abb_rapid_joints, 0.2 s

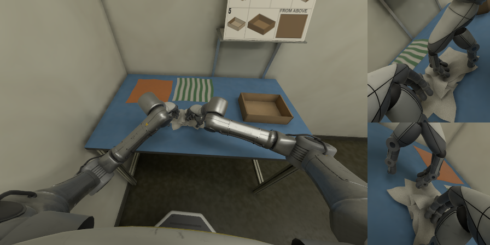R joints 47 34 -64 104 34 -57 36, 632 -3 822, 4 4 -100, 73 68 6, 47, tips 13 19 134, 25 82 135, 6 82 136, -11 83 131. L joints 26 22 -32 115 20 -85 25, 611 111 850, 2 -1 -100, -91 40 -2, 49, tips 13 -19 134, 24 -83 135, 6 -83 136, -12 -84 132. Torso joints 721. Base. Head 5 50. Camera 133 7 1415, 64 6 -77, 9 -100 0
T_ROB_R: MoveAbsJ [47.3,33.5,-64.1,104.1,33.8,-56.8,36.3], vmax, fine, tool0;
T_ROB_R: g_MoveTo 47.3;
T_ROB_R: Set_thumb [13.4,18.9,133.8];
T_ROB_R: Set_index [24.7,82.4,135.0];
T_ROB_R: Set_middle [6.4,82.4,135.7];
T_ROB_R: Set_ring [-11.4,83.4,131.5];
T_ROB_L: MoveAbsJ [25.8,22.2,-32.1,114.8,20.3,-85.0,24.9], vmax, fine, tool0;
T_ROB_L: g_MoveTo 48.6;
T_ROB_L: Set_thumb [13.4,-18.5,133.6];
T_ROB_L: Set_index [24.5,-83.3,135.2];
T_ROB_L: Set_middle [6.1,-83.3,135.6];
T_ROB_L: Set_ring [-11.6,-84.4,131.6];
Set_torso [720.9];
Set_base [0.0,0.0,0.0];
Set_head [4.9,49.9];

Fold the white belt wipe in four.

T_ROB_R: MoveAbsJ [46.8,33.3,-64.2,103.8,33.3,-56.4,36.3], vmax, fine, tool0;
T_ROB_R: g_MoveTo 47.7;
T_ROB_R: Set_thumb [13.2,18.4,134.0];
T_ROB_R: Set_index [24.7,82.5,134.9];
T_ROB_R: Set_middle [6.4,82.5,135.7];
T_ROB_L: Set_thumb [13.0,-18.3,133.6];
T_ROB_L: Set_index [24.5,-83.4,135.1];
T_ROB_L: Set_middle [6.1,-83.0,135.5];
T_ROB_L: Set_ring [-11.5,-84.6,131.6];
Set_base [0.0,-0.1,0.0];
